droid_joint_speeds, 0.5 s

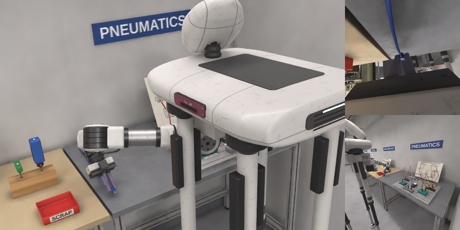R joints -73 100 117 94 64 104 159, 538 255 36, -70 -8 -71, 12 -99 0, 14. Torso joints 676. Base. Camera -717 676 892, 79 -47 -39, -53 -85 -6

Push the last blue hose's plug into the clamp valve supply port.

[-0.12, 0.18, -0.21, 0.27, -0.11, -0.06, -0.16, 1.00, 0.000, 0.000, 0.000, 0.000]
